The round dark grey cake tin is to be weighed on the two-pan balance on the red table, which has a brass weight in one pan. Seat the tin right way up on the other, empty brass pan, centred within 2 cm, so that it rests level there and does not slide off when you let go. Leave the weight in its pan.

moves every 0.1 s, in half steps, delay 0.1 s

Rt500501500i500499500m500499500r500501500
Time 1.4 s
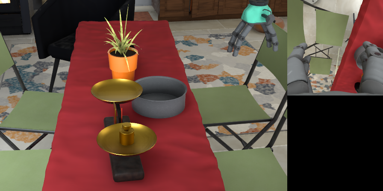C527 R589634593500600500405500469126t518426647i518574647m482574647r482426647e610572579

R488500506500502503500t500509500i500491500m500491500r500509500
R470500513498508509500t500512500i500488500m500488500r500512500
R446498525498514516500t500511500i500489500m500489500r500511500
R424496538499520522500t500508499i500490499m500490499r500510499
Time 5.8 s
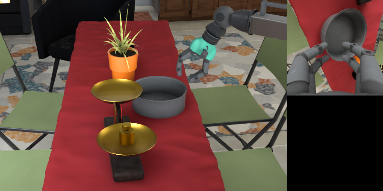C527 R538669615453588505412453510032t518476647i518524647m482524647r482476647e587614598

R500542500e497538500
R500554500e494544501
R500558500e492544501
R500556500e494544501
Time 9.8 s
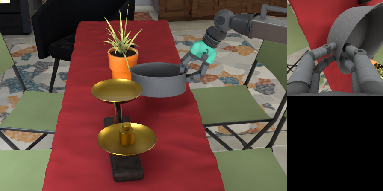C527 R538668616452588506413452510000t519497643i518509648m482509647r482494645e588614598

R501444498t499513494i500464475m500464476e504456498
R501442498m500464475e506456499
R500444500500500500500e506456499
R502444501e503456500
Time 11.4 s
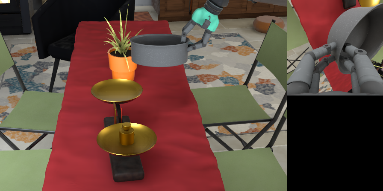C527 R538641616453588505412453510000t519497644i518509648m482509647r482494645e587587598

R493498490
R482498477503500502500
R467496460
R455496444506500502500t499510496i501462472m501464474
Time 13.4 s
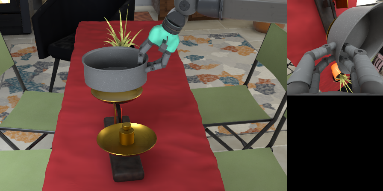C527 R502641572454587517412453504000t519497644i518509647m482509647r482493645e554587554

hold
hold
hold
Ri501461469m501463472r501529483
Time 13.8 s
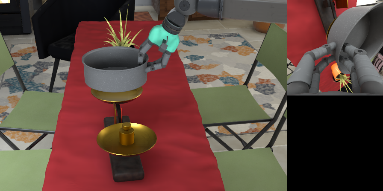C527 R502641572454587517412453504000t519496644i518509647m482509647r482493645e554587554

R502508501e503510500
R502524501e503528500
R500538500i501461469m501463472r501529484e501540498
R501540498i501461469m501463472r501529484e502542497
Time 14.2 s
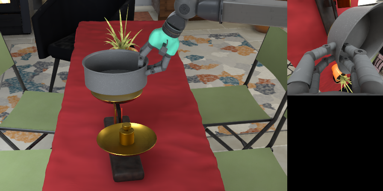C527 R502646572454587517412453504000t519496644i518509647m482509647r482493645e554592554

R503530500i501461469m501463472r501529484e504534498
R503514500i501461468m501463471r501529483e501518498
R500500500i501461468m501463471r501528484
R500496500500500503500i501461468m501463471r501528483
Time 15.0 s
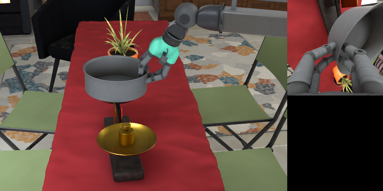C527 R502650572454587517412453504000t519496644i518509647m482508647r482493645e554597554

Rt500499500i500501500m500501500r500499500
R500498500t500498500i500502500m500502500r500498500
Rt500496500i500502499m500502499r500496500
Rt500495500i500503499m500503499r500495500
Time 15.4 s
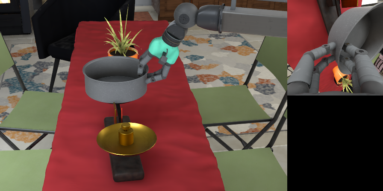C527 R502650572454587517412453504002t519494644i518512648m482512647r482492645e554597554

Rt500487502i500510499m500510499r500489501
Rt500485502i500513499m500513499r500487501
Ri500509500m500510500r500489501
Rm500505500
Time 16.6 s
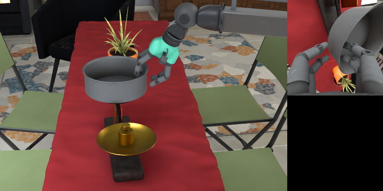C527 R502650572454587517412453504031t519477647i518524647m482523646r482477646e554597554

R498500499
hold
hold
hold
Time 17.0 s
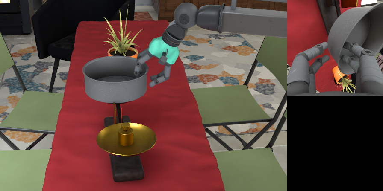C527 R502650572454587517412453504031t519477647i518524647m482523646r482477646e554597554

R500498500
R500488500e500488500
R500474500e500472500
R500458500e503462500
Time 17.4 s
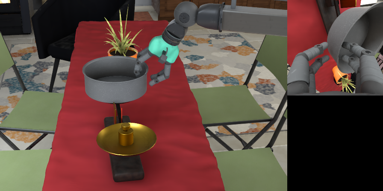C527 R502648572454587517412453504031t519477647i518524647m482523646r482477646e554594554

R500446500e507456498
R500444500e507456498
R500446500e504456498
R500446500e503456500
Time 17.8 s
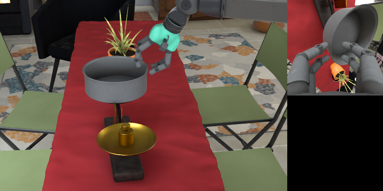C527 R502637572453586517413451504031t519477647i518524647m482523646r482477646e555584554

R500448500e500456500
R500450500e500456500
R500452500e497456500
R500460500e493456502
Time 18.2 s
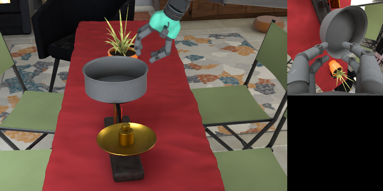C527 R502627572453586517413452504031t519477647i518524647m482523646r482477646e555574554

R500476500e493472502
Re497490500
hold
hold
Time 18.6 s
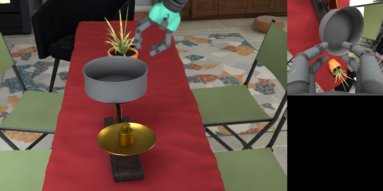C527 R502624572454587517412453504031t519477647i518524647m482523646r482477646e554571554

hold
hold
hold
hold
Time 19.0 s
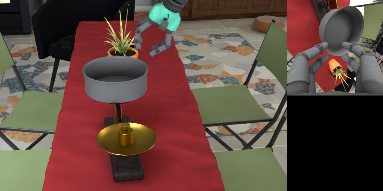C527 R502624572454587517412453504031t519477647i518524647m482523646r482477646e554571554

hold
hold
hold
hold
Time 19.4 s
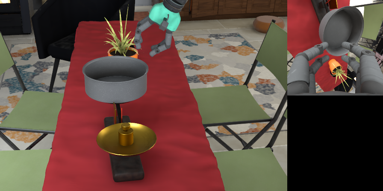C527 R502624572454587517412453504031t519477647i518524647m482523646r482477646e554571554

hold
hold
hold
hold
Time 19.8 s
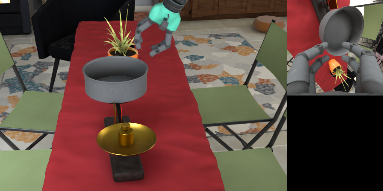C527 R502624572454587517412453504031t519477647i518524647m482523646r482477646e554571554

hold
hold
hold
hold
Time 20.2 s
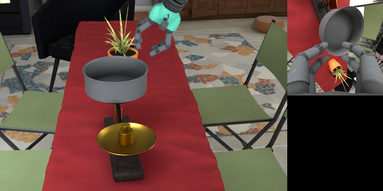C527 R502624572454587517412453504031t519477647i518524647m482523646r482477646e554571554

done
